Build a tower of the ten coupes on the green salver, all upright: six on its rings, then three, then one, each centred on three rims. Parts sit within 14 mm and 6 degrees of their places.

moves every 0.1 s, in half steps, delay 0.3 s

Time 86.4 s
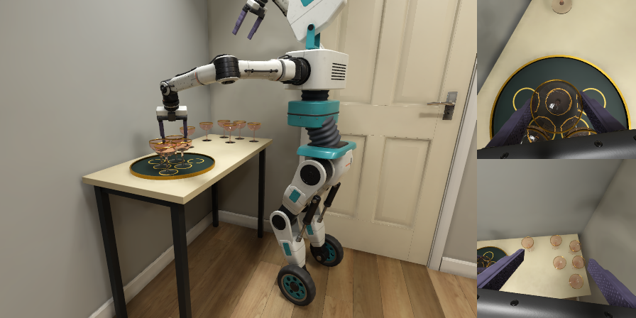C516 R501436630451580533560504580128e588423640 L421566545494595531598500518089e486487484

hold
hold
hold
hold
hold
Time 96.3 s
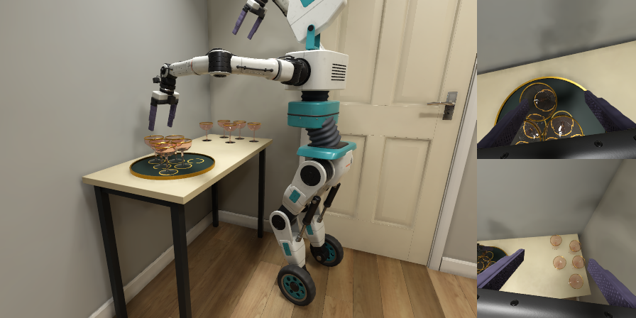C516 R501436630451580533560504580128e588424639 L404549555472595514547500588112e480481495

L566502590501508498500e487488535
L567502588501508498500
L567500588501508498500
L567500588500508500500
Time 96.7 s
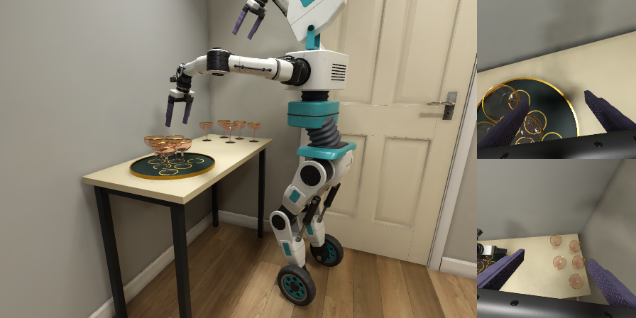C516 R501436630451580533560504580128e588424639 L419549574473595515551501586112e478480500

L567500588500508500500e488488556
L567500588501508498500e489486562
L566500590501510498500e491490566
L566500590500510500500e494492572
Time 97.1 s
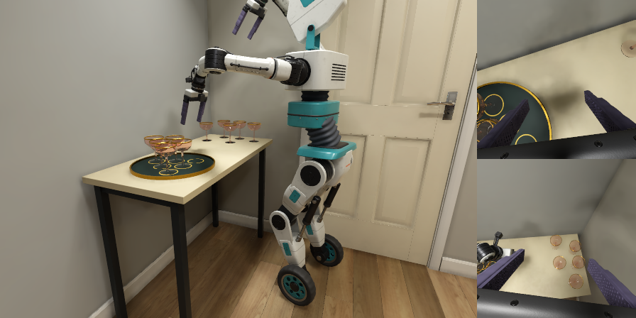C516 R501436630451580533560504580128e588424639 L436549596474595517556501583112e474477513

L567502588500508500500e498494574
L567502588501508498500e502492575
L567502588503508499500
L567502588502508501500
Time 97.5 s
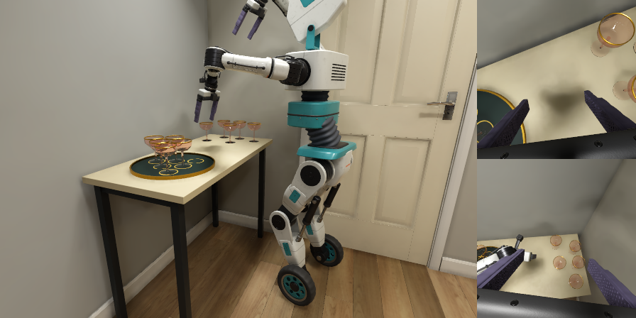C516 R501436630451580533560504580128e588424639 L451549616475595518562501579112e473475529

L567504588500506500500
L566506590501506498500
L566508587501506498500e529502585
L560512581502506501500e532504580
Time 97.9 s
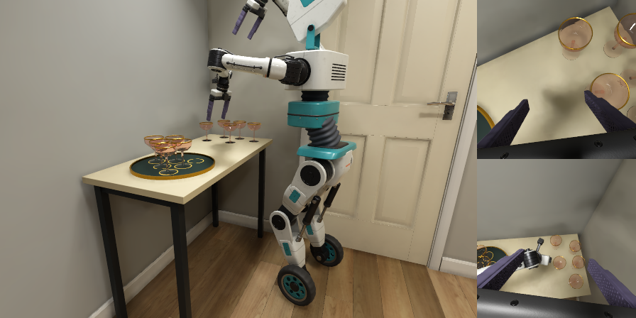C516 R501436630451580533560504580128e588424639 L464549633476595520566501576112e474474543

L555516570502504501500e531512570
L535524546e521516544
L515528521e510514521
L504520505
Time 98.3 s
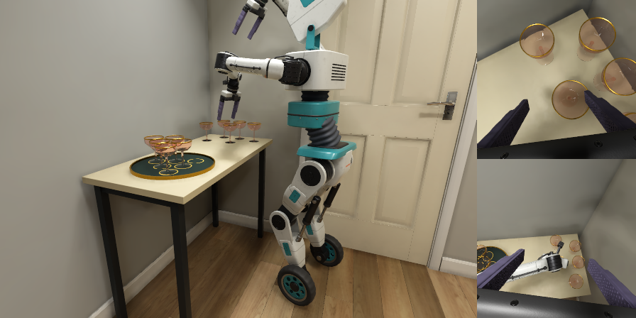C516 R501435630451580533560504580128e588424639 L478552651477595520568501573112e481476562

L500508500500502500500
hold
hold
L500528500
